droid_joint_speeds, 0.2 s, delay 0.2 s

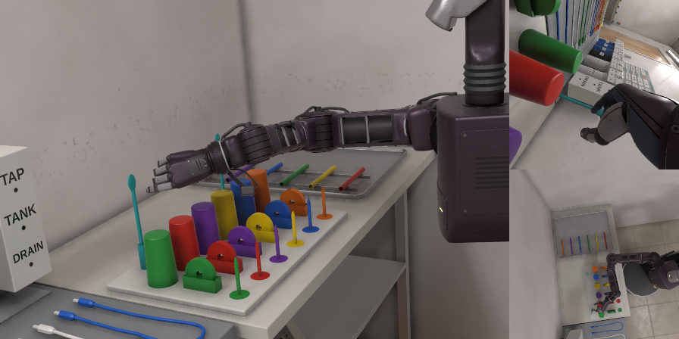R joints 81 33 -78 106 16 -62 0, 638 -45 168, 85 -37 -38, 44 89 11, 17, tips 12 18 104, 13 60 105, 6 35 60, -8 34 54, -18 32 48. Torso joints 524. Base. Camera 245 1124 555, 17 -94 -29, -99 -15 -9

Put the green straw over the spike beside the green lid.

[0.19, 0.37, 0.19, 0.30, 0.29, -0.46, 0.24, 0.78, 0.000, 0.000, 0.000, 0.000, 0.000, 0.000, 0.000, 0.000, 0.000, 0.000, 0.000, 0.000, -0.001, 0.002, 0.005, 0.001, 0.000, 0.000, 0.00]
